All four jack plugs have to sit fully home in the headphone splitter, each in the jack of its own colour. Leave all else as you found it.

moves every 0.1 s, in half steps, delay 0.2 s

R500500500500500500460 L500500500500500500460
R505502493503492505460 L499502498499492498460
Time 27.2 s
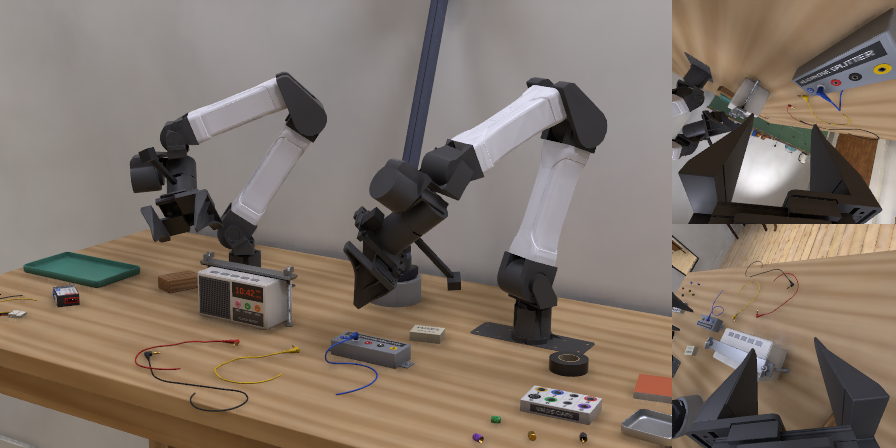C514 R431626728512561422402522502075 L510636679429562533481528406075

R513506479505480513460 L498504497497478495460
R519510468508472518478 L499506494495468491478
R518508464509468523500 L500508496496464489500
R520508463508468526500 L499510494495462487500
R517506462508468526500 L499510494495462487500
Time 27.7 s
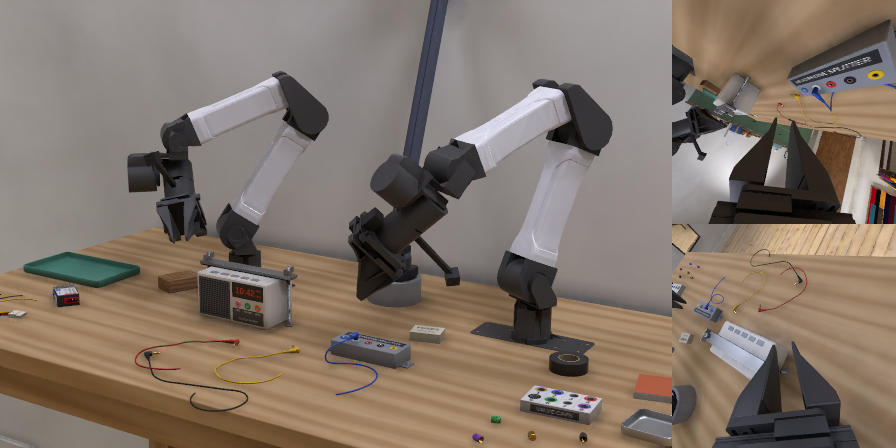C514 R435628723519566428402513486020 L509636678428566519500527404019

R517508462509468523500 L499510494494462490500
R515508461509468523500 L499510494494462490500
R515510461509468523500 L499510494494462490500
R516510460509468523500 L499510494494462490500
R516510460509468523500 L498512492495462487500
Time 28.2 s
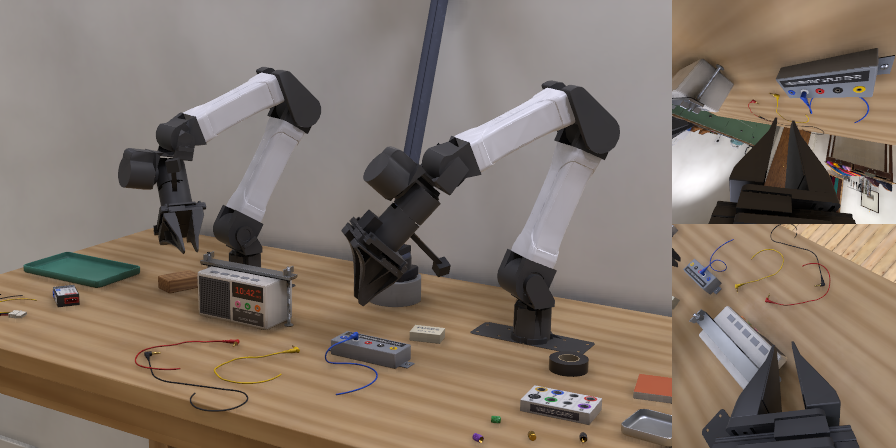C514 R440631714526575439409497458020 L509639677433574493533521408019

R516510460509468523500 L498512492496462486500
R515510459510468524500 L496508493495462487500
R515510459508466526500 L494506494494462490500
R515510459508466526500 L494510494495462487500
R515510459507466524500 L496514493495462487500
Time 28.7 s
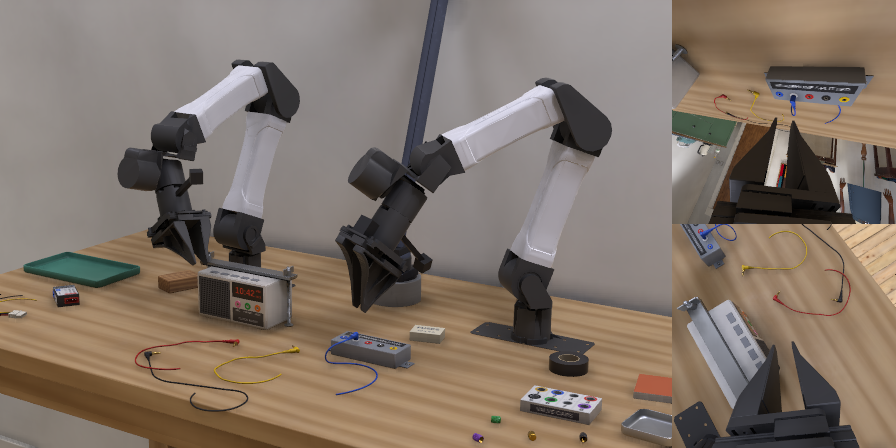C514 R445634706527584453426487434020 L509642675447579470562512423019

R517510458507466524500 L498516492495464487500
R518510455507464524500 L496518493496468489500
R517510458507464524500 L496520493496478493500
R517510458510464524500 L499522494497486495500
R519512461510464524500 L500518496498492497500
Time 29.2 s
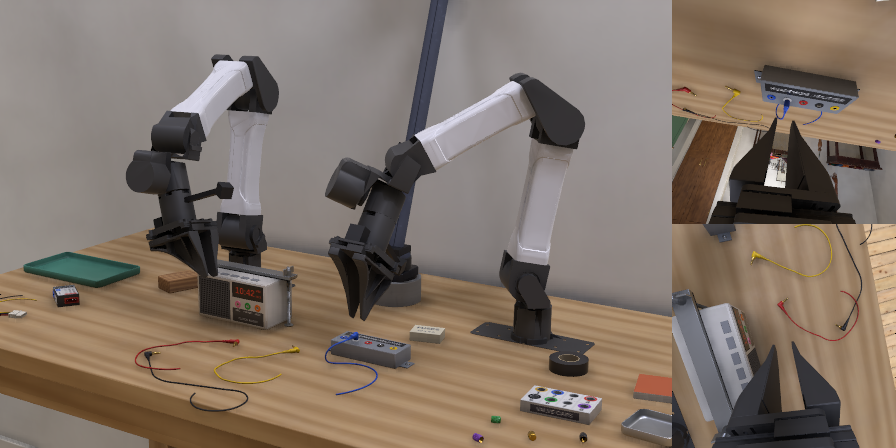C514 R450637697522592467451481415020 L508647673465582455581503442019

R521514460510464522500
R520514463510466522500
R518514464510468522500
R516510472508472518500
R512508477505478513500
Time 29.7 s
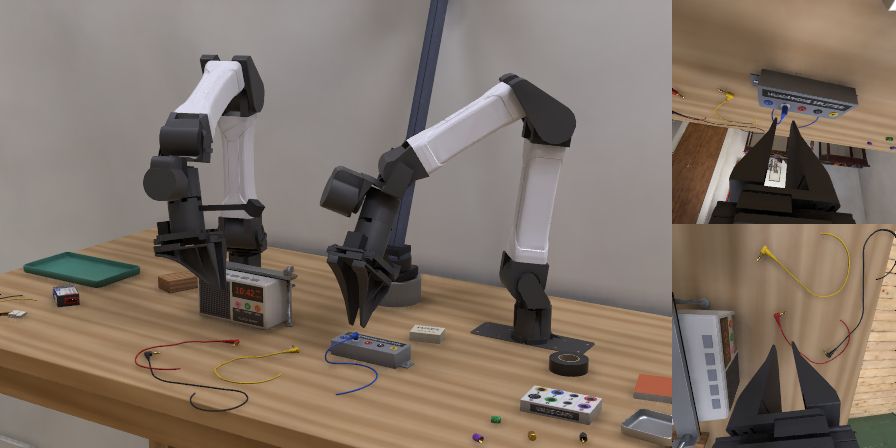C514 R455640688512597479481482403020 L509648673467583454583502445019

R508506486505486509500
hold
hold
hold
hold
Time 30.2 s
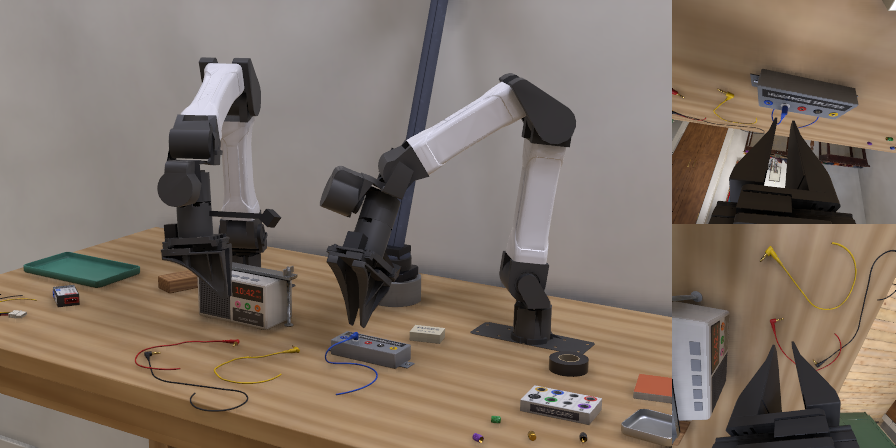C514 R456641685508598483492484402020 L509648673467583454583502445019

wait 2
L499516498502500499500
L498528497505500497500
L499532498
L500524496
hold
L502510499
hold
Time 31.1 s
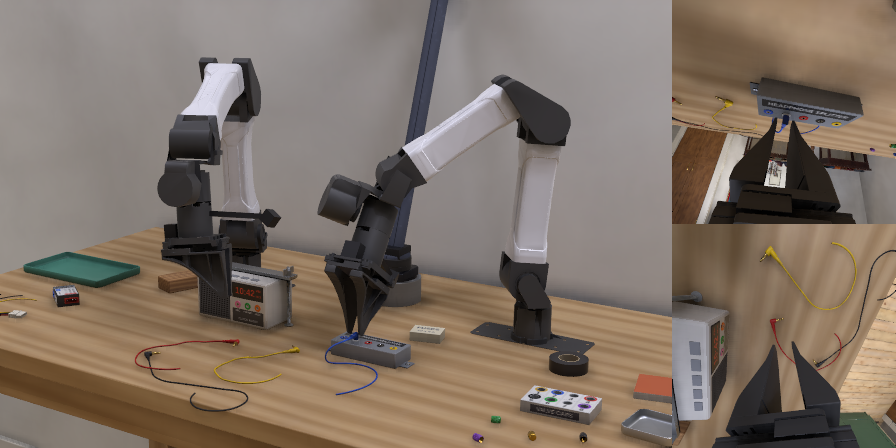C514 R456641685508598483492484402020 L508652672468584456583503445019

hold
hold
L503508498501500497481
hold
hold
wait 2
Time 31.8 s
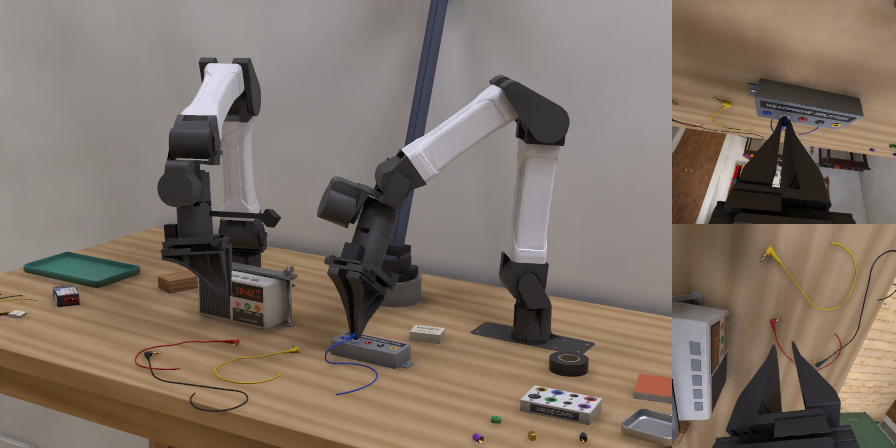C514 R456641685508598483492484402020 L508653672468584455583502445007

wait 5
L500490500
L498470501500500500500
L495438503
L490414503499500503500
L477428511
L470470520
L482512517499500498500
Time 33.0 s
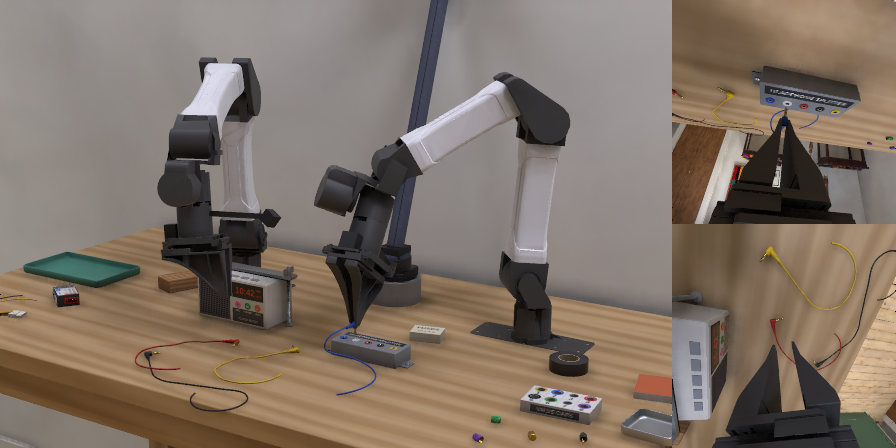C514 R456641685508598483492484402020 L506643672468584455584503445007

L498534508499500494500
L503534501
L503528501
L503518501
hold
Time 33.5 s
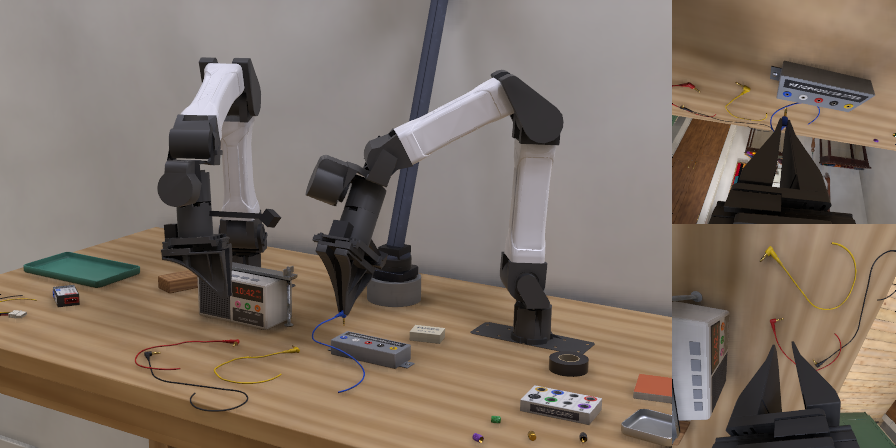C514 R456641685508598483492484402020 L503645675468584456583503445007

hold
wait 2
L501514502499498498500
L501520502499496498500
L501520502
L502516499
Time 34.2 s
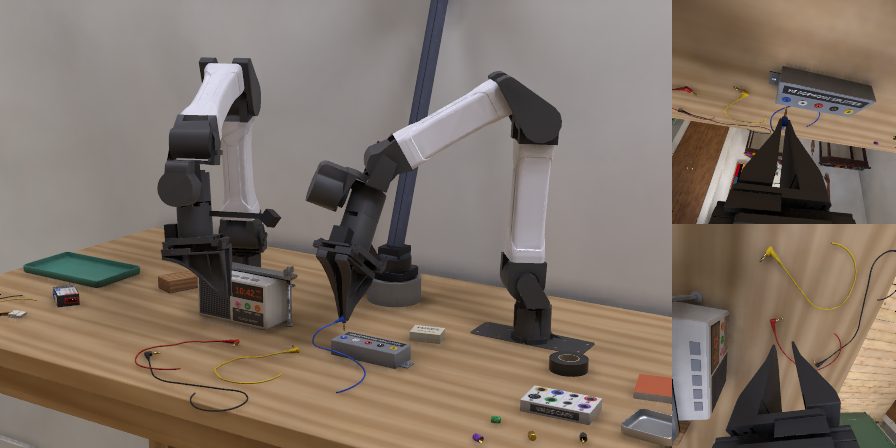C514 R456641685508598483492484402020 L503647675469584455584502446007

hold
hold
L500508500
hold
L502508499499498498500
L502506499
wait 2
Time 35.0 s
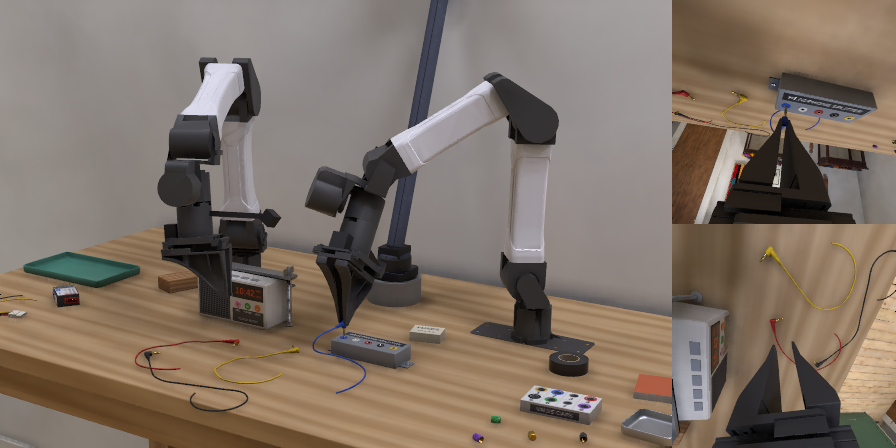C514 R456641685508598483492484402020 L503649675469584455584502446007

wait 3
L502508499
L502512499
L502514499499500498500
L503514498
L508516502500500496500
L514520504500500493500
L514520501502500492500
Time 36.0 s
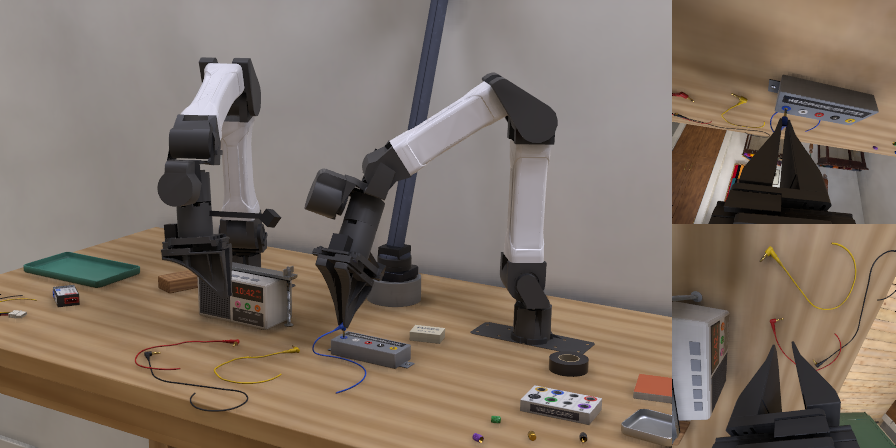C514 R456641685508598483492484402020 L503650675469584455584502446007

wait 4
L507522500500500496500
L505526497501500497500
L511534496500498493500
L518542499500498488500
L526548497501498486500
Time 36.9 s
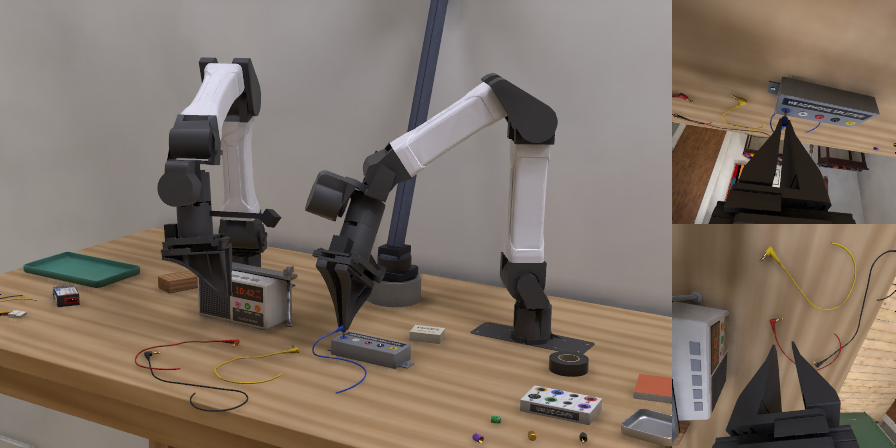C514 R456641685508598483492484402020 L503651675469584455584503446007

L535558496502496480500
L542564497503496477500
L548570495504496475500
L553570495503496473500
L555570496502496471500
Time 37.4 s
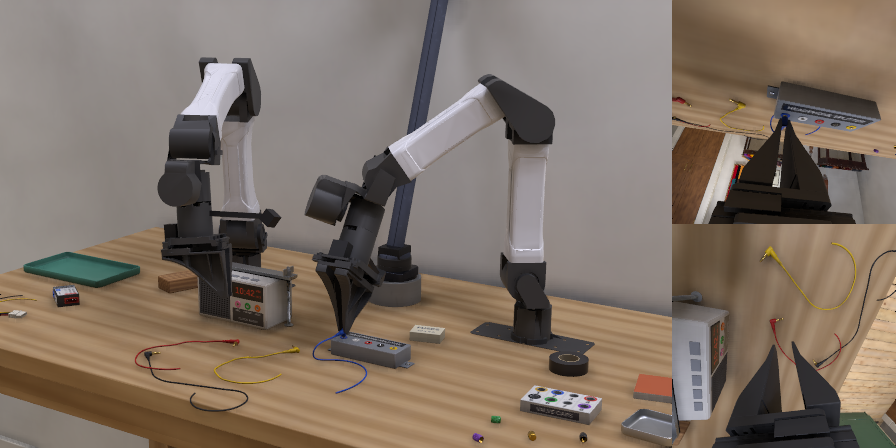C514 R456641685508598483492484402020 L503653675470584455585502447007

L557572495
L553568495503496473500
L536546498502496483500
L514520501500498493500
L501502502500500500500
L492488502500500504500
L491484501499500505500
L493486500
L496492500499500503500
L500500500500500500500
L502500499
hold
L501500502500500500500
hold
hold
L502500499500500500510
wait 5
L501490502
L502474503503500501500
R509504495502494503500 L502452499508504507500
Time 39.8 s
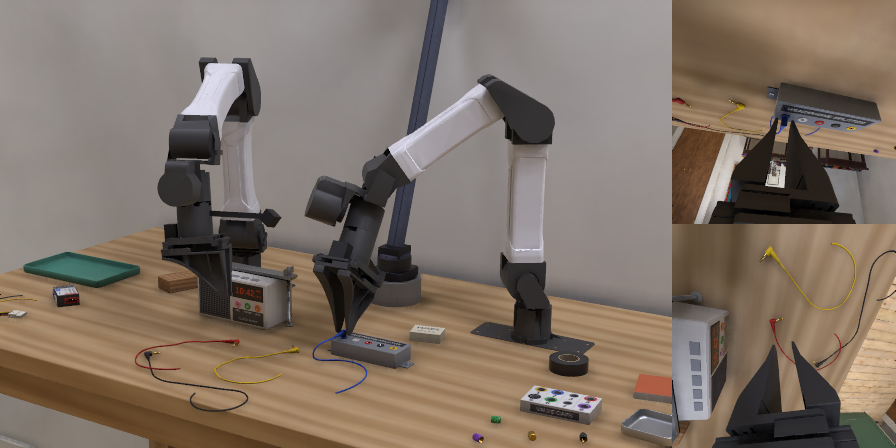C514 R456641685508598483492484402020 L503652675469584455584502446017

R527510487503486510500 L499434494517508518500
R543514478506476515500 L496436481523510524504
R552518474508472518500 L497450474527512526500
R555520471509468520500 L496466472528514528500
R557524471509468520500 L497478471528514528500
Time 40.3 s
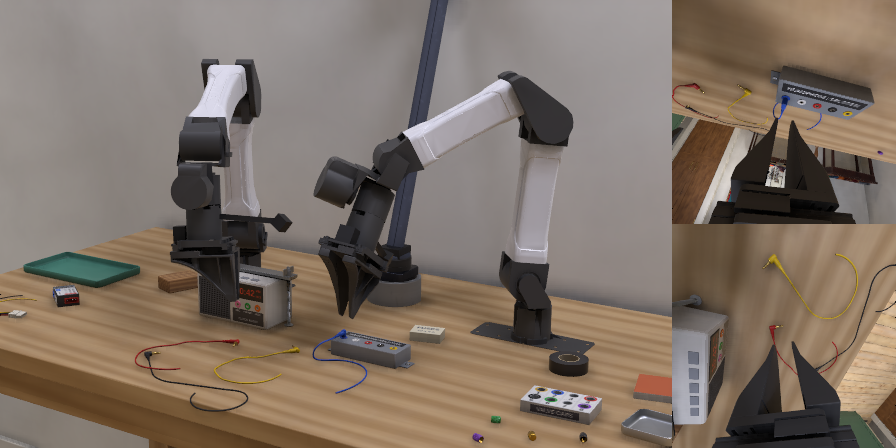C514 R462642682503599486503486401020 L504643673460586467581516443021

R557524471509468520500 L499486470528514525500
R558526473509468520500 L501488469528512525500
R553528476509468520500 L501486469529512527500
R545532481507474517500 L501488469529514527500
R531534489507482512500 L500492468528514525500
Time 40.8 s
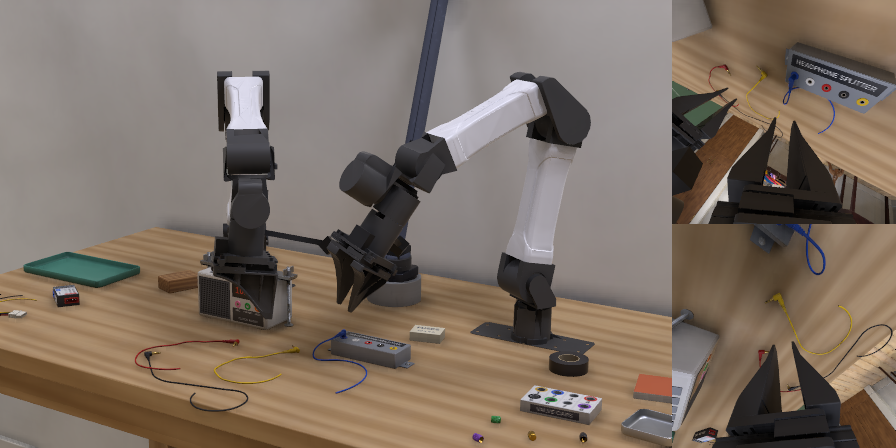C514 R476647675490599492531495405020 L503638666440579493568547443021

R518536494507488508500 L500492468530514524500
R510534497 L498484464528512525500
R506526499 L496478461528512528500
R501518497 L499478462527512526500
R499516503 L501482465527512523500
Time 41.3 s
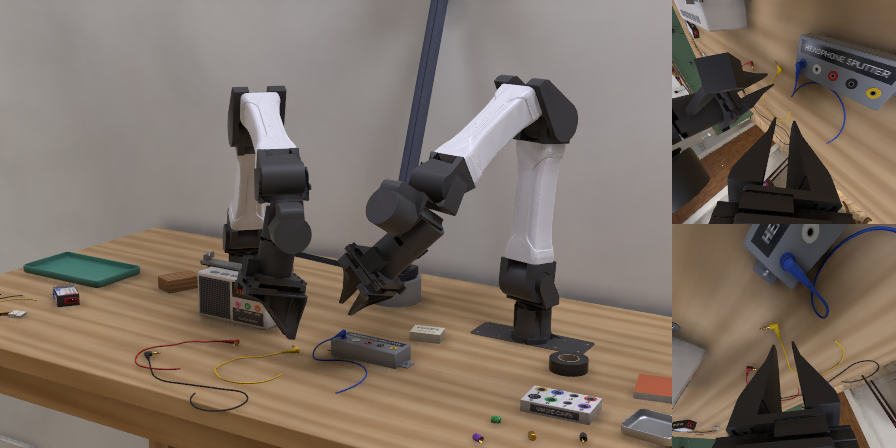C514 R481654673484599494541501409020 L504636660427566517552570451021

L502486471526510522500
L501488474522508517500
L502492483513504511500
L498494489506502506500
hold
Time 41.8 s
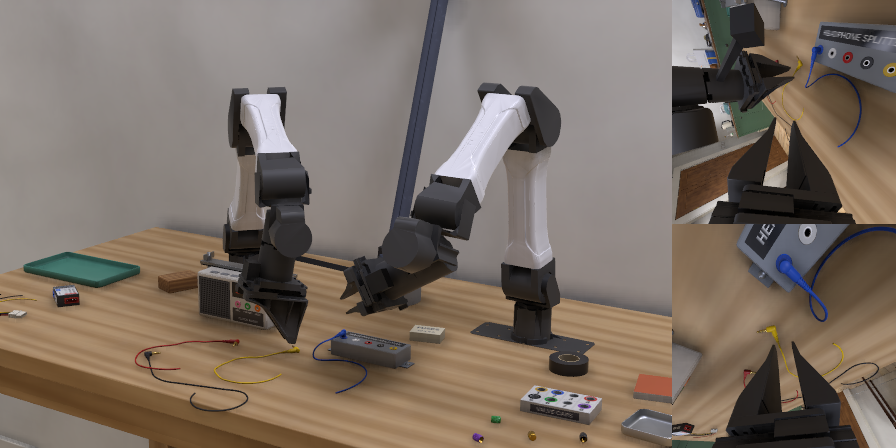C514 R482655672484599493541500409020 L504632652419545536533587464021

hold
hold
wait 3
R492522507504496502500
R486534512505496501500
R487538514507494500500
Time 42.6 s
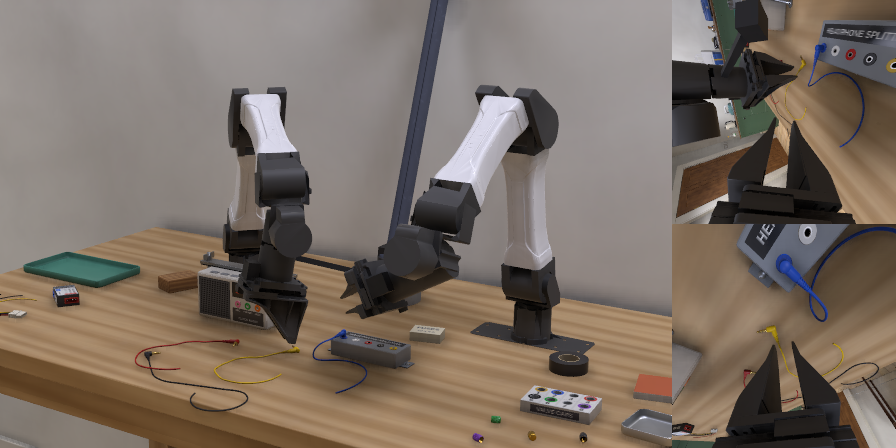C514 R481655672484599493541501409020 L504632652418544537532588465021

R489532509
R493524504
R494522506
hold
hold
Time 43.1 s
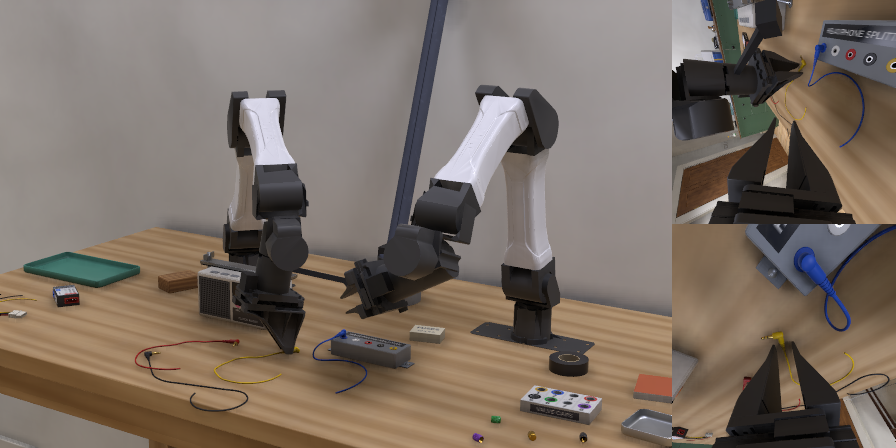C514 R480660674484599495544502410020 L504632652418544537532588465021

R496512505503500501479
hold
R497512499
hold
hold
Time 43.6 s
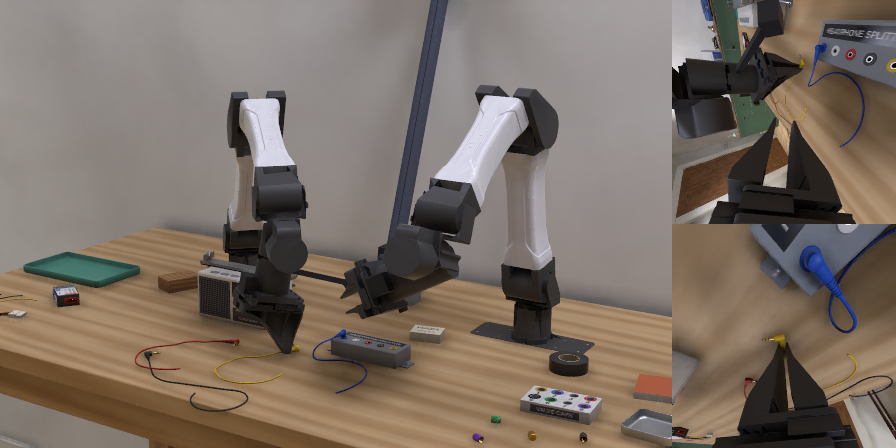C514 R479660675484599496544503410005 L504632652418544537532588465021

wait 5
R501486497499500498500 L492504509502502503500
R507460492494498494500 L484512521
R515440475484496488500 L483518526
R525428460473494481500 L485516525
R531428450465492476500 L487510517499500498500
R532438447464490474500 L490506510
R529452451465490476500 L495504507
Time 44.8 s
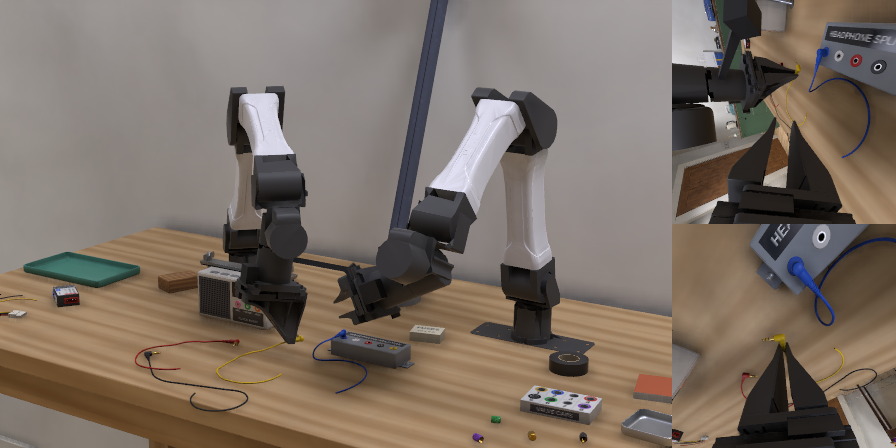C514 R483652671492599487546492412005 L501635656418542538530589466021

R527464459470492476500
R523472468475492480500
R519476473479494484500
R516480479484494488500
R512480484488496491500
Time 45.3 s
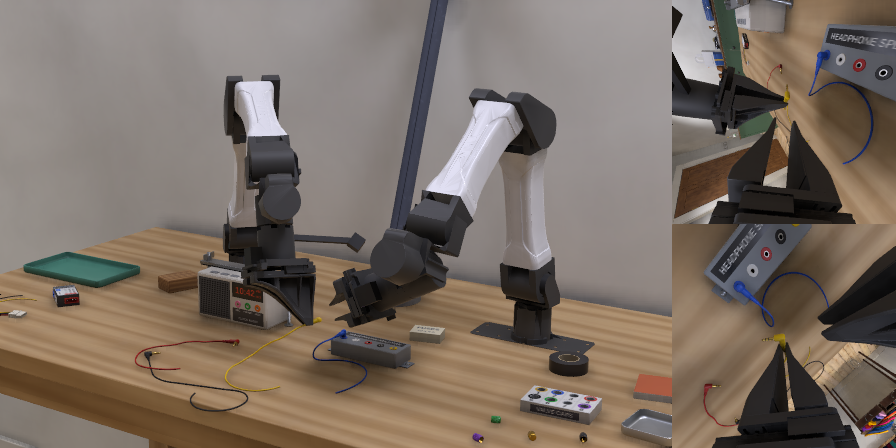C514 R490644660512592464548463420005 L500636656418543538531589466021

hold
hold
hold
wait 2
L494510513501502502500
L488520523504502502500
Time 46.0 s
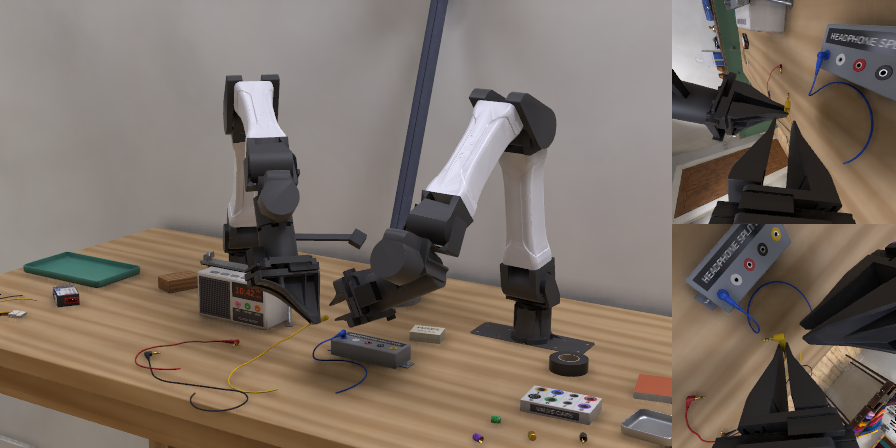C514 R492643658516590460547457423005 L500636656418543538531589466021

L487524526505502501500
L489522520
L490520515
L492518514
hold
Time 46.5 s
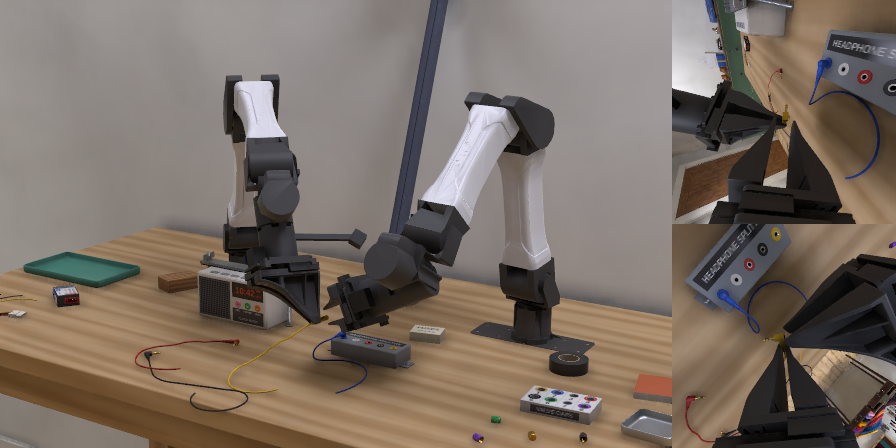C514 R492643658516590460547457423005 L497639660418541540529590467021

hold
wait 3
L499510503502500499479
hold
hold
hold
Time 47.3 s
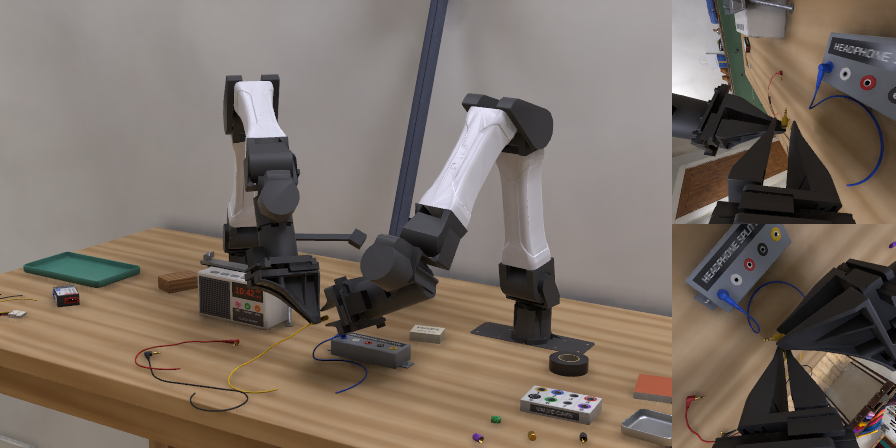C514 R492643658516590460547457423005 L496640661418540540528590467008

hold
hold
R499488498495500499510
hold
hold
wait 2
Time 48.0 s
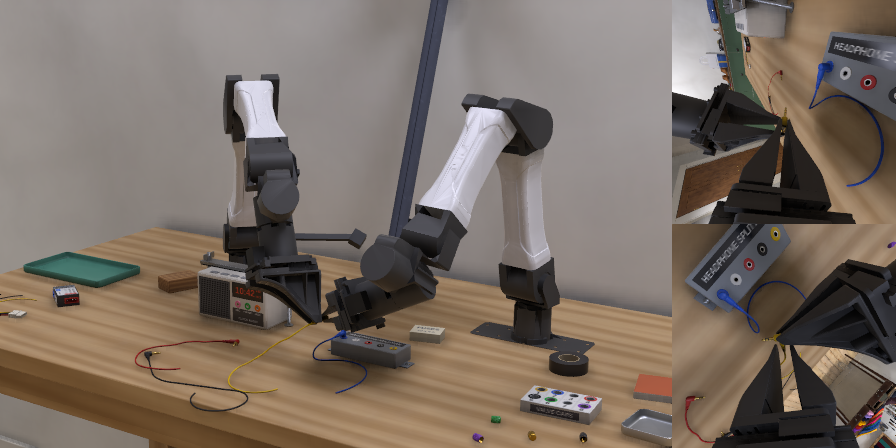C514 R492643658517590459547456424015 L496640661418540540528590467007

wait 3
R493474511497494502500 L508504502498500497500
R486462524495486503500 L517500502493498495500
R479458531491476505500 L526496506484494488500
R476466530490468506506 L533494504474488483500
R475478528490462506500 L533494502467486480500
R477488527490460506500 L533500502467486475500
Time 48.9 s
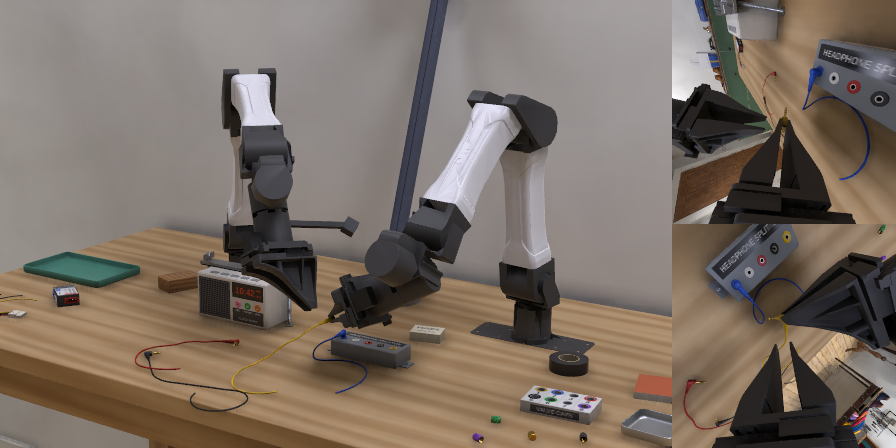C514 R489637662519588457559455433017 L500640661419549533536585461007

R477496525491460508500 L531502505469488474500
R478498522488460507500 L533504509471488473500
R478498518486460508500 L533504509469488474500
R477500516486460508500 L532504507469488474500
R479500512485460506500 L533502504470488476500
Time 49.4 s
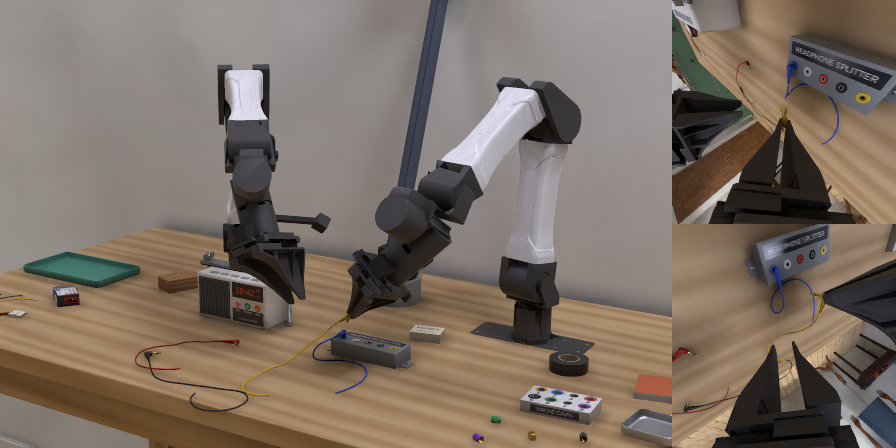C514 R483637667528586458580455461021 L507639661429570508556563446007

R480502514487462505500 L533502504472488475500
R480502514487462505500 L534502506471486473500
R480502514485460506500 L535502508471486473500
R480502517486460508500 L535500505470486476500
R480504517488460507500 L534500503470486476500
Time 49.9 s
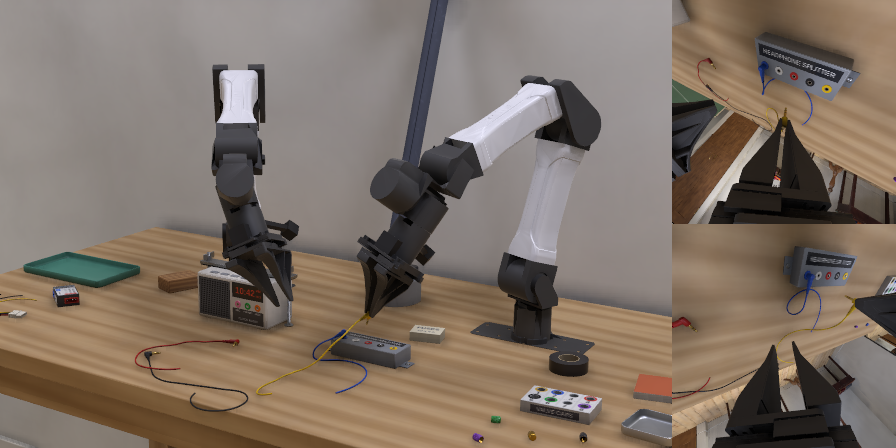C514 R478639670536584460591458494021 L514639662445582481572534440007

R480504517488460507500 L536510507472488475500
R479506519488460507500 L537522508474488476500
R478508522490460506500 L528532505480490482500
R480506521490460506500 L515536503486494487500
R479504519490460506500 L507532500492496493500
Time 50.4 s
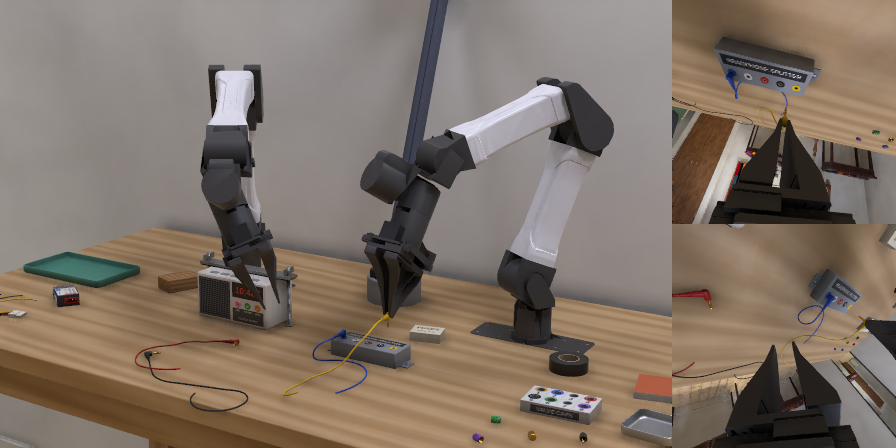C514 R473641673543583465589466529021 L521642663464583458582507443007

R479506519490460506500 L503526501
R479508519490462506500 L503516501
R480510517490462506500
R481512518491460508500
R480512521491460508500
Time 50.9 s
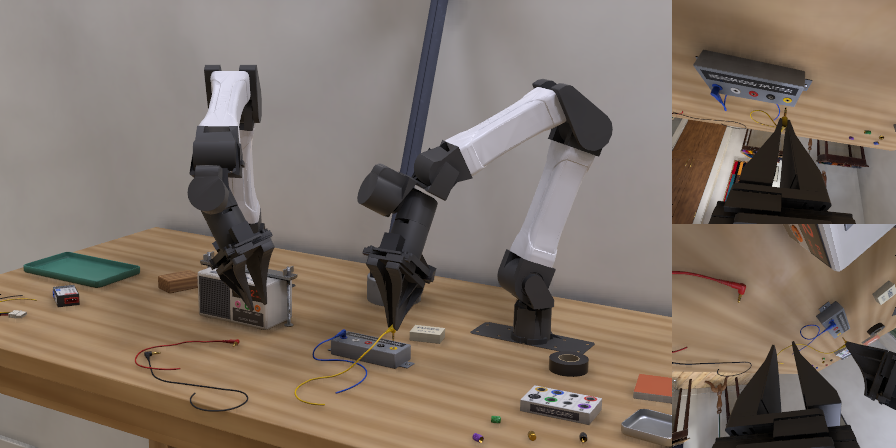C514 R468643677548583472577476560021 L522646663466582454583503444007

R480514521491460505500
R480516521491460505500
R479516519492462507500
R480518521492462507500
R478522522494460506500
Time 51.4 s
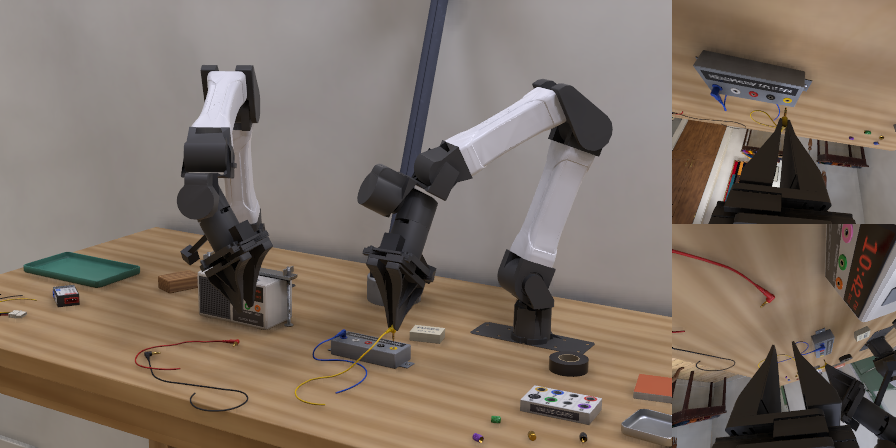C514 R463645680550584480553488584021 L522646663466582454583503444007

R477528525497460506500
R477532527497462506500
R477534527495462507500
R479534519494466506500
R484534512494474506500
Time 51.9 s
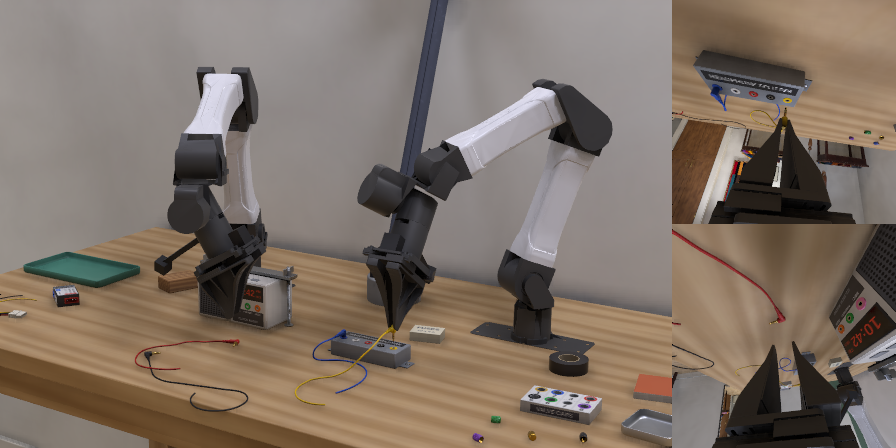C514 R458650685549586490524497597021 L522646663466582454583503444007

R489530509498484504500
R493528508499492503500
R496520505501496502500
R496514505
hold
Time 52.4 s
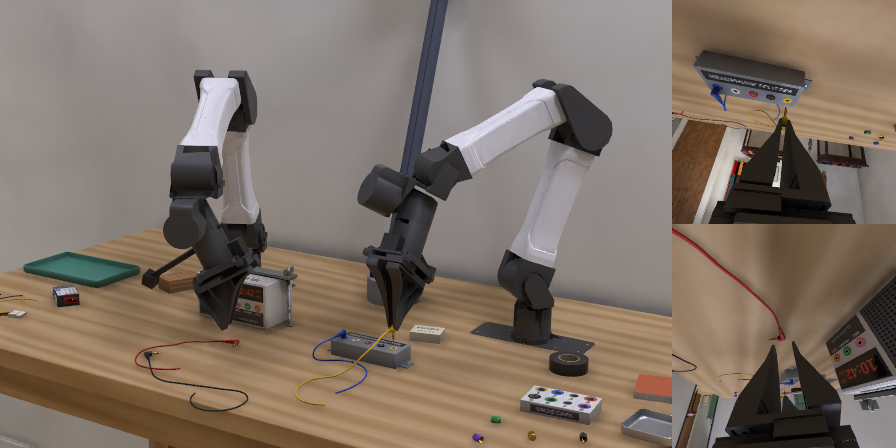C514 R456655686548587493510502599021 L522646663466582454583503444007

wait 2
L502512499499500498500
L502518499
L503518498498500497500
L502514499
L501510497
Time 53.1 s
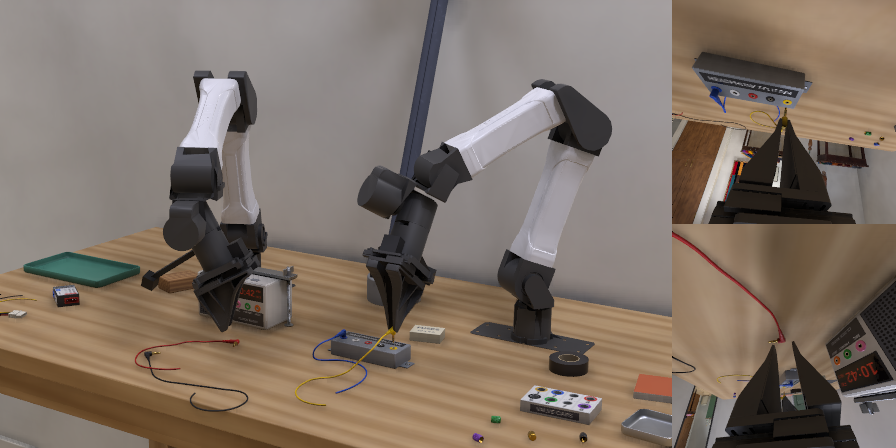C514 R456655686548587493510502599021 L522648663466582454583502444007

hold
hold
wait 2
L502508499
L502512499
L502514499
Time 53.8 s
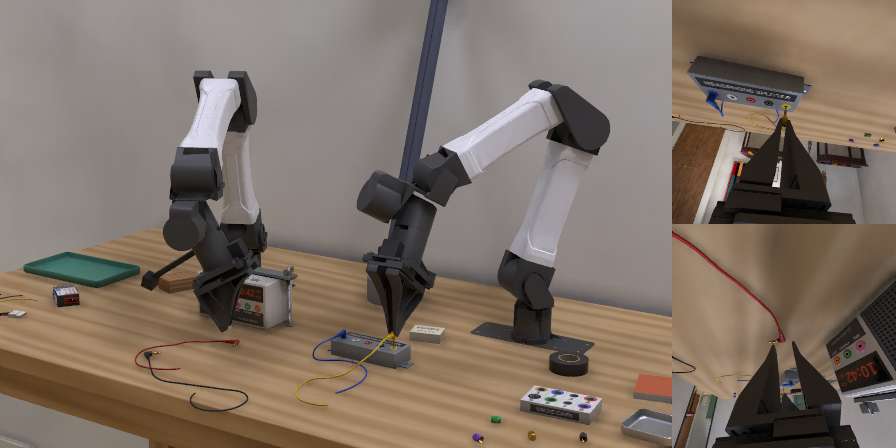C514 R456655686548587493510502599021 L522649663467582454583502444007

L503514498
L508516502501500495500
L513520506502502492500
L515520505
hold
hold
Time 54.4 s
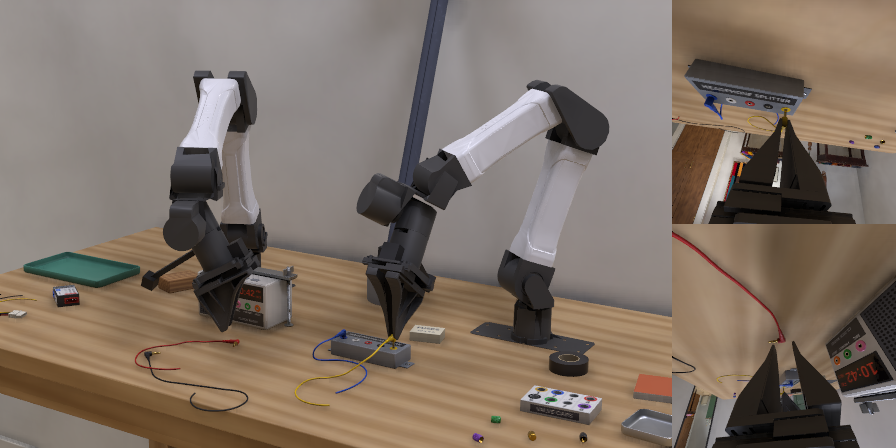C514 R456655686548587493510502599021 L522650663467582454583502444007

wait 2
R497520502503502501500 L508520502502500496500
R494530501 L504524500502500499500
R494534501503504501500 L506530503502500496500
R494530501 L515536505502500492500
R497524502 L522542506505498488500
R497520502 L529550506507498484500
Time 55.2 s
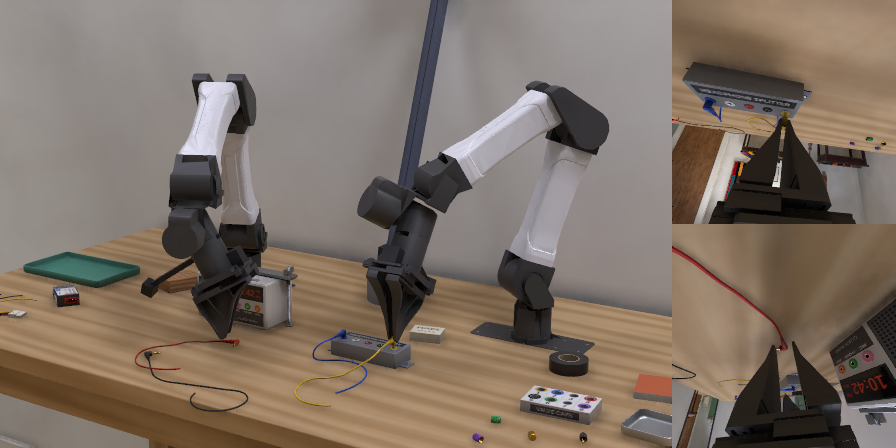C514 R455659685548587493511502599021 L522652662467582454583502444007

R496516505 L534556510508498482500
R496512505503500501478 L539560512509498479500
L542562513509498479500
R498510504 L545558513510498478500
L545558513
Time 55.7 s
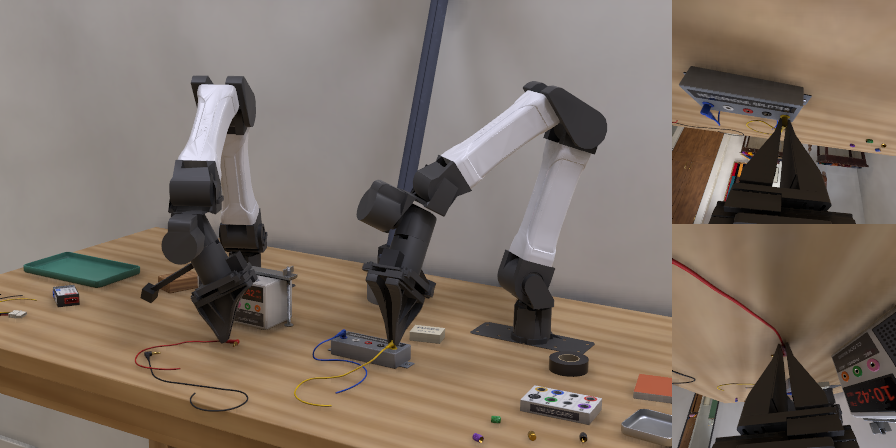C514 R455660685548587493511502599003 L523653662468583454583501444007

L542552513509498479500
L526534508505498488500
L509512504502500496500
L498500501500500500500
L493488500499502505500
L492486498
hold
L495494499499500503500
L499498498501500502500
hold
L498498501
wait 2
R502482499502502499500 L498498501500500500510
R511454496502504496500
R536432482504512491500
R562424467507518484500 L499496498
R586428457510522478500 L499482503497502499500
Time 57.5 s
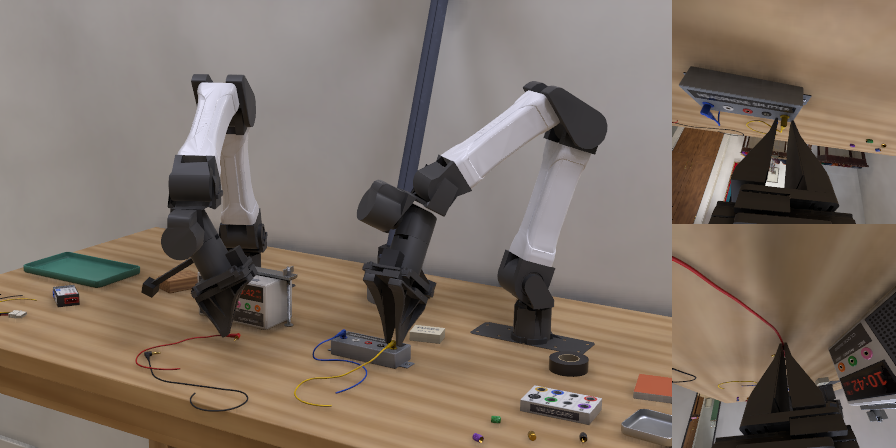C514 R457655685550586494515498599003 L522653663467582454583502444017

R591444457514524476500 L498464508495506499500
R583468463515522478500 L492450509486514496500
R566482471513518483500 L484446512478522494500
R550486478511514487500 L480456514472526491500
R537486481506510490500 L480468514471528489500
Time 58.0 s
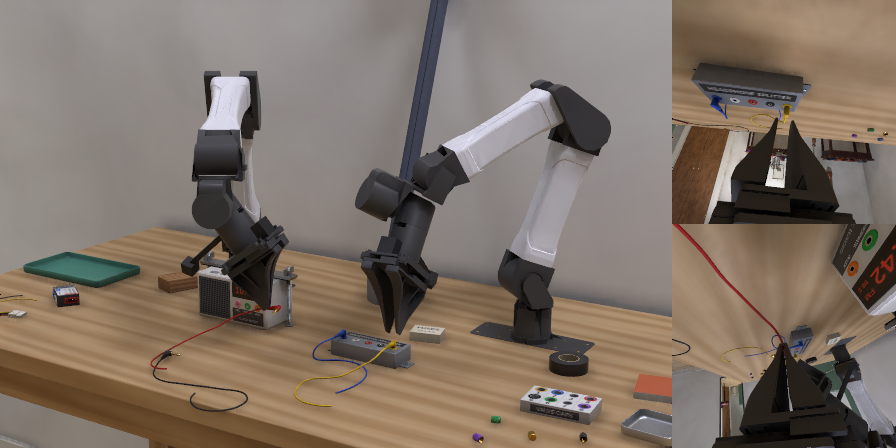C514 R476642676562578491531486594003 L521646665466580451577495437017

R528490484502506492500 L481478511471528489500
R522494487501504495500 L480484509471528489500
R515498489 L476486510471528489500
L474490511471530489500
R506500494501500497500 L474492511471530489500
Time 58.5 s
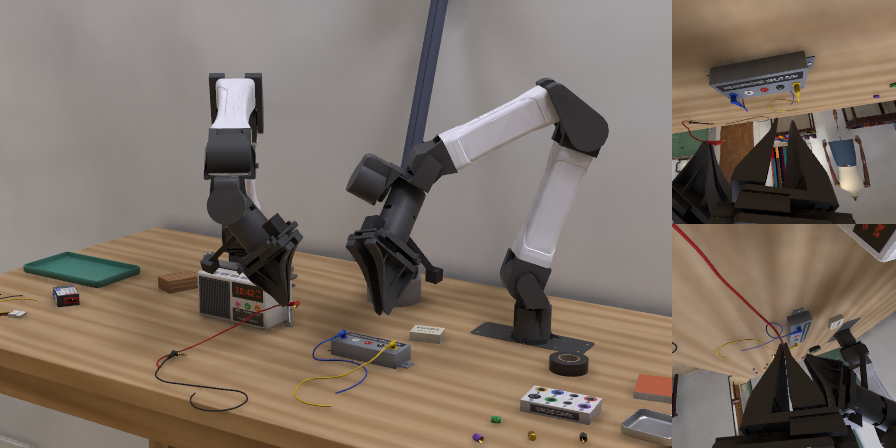C514 R481640674565575490536481591003 L518641667460572442562474426017

L476492510471528489500
L481498511472528488500
L484502512471528487500
L482500513470528488500
L479498512470528488500
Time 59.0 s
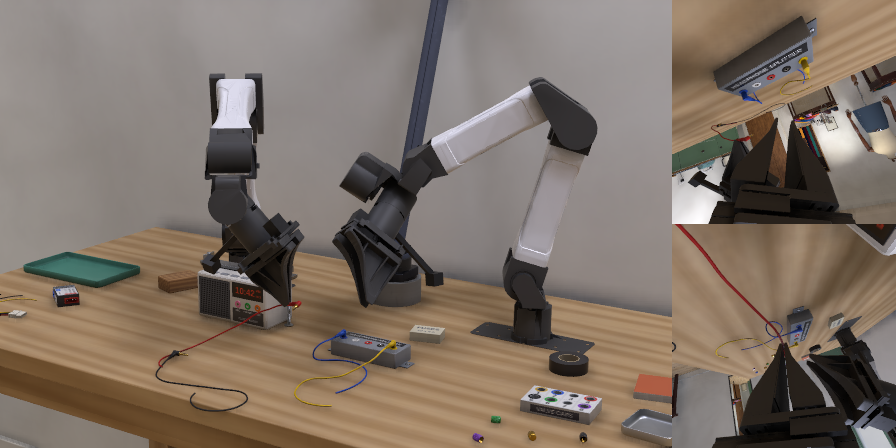C514 R481640673565575490536481591003 L511639671450560438538450422017

L481498511470528488500
L481500511470528488500
L481500511470530488500
L479498512471528489500
L481498511471528489500
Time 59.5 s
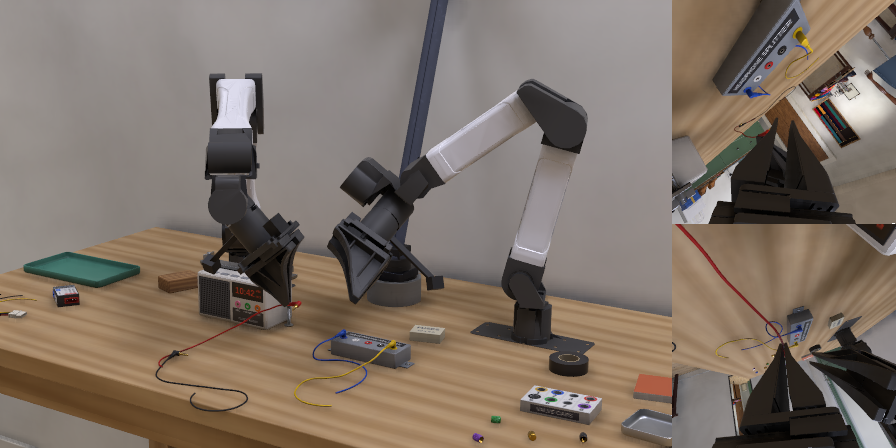C514 R481640673565575490536481591003 L506638674440550437514430430017

L480498514471528489500
L482498513470528488500
L480498514470528488500
L479498512470528488500
L479498512471528489500
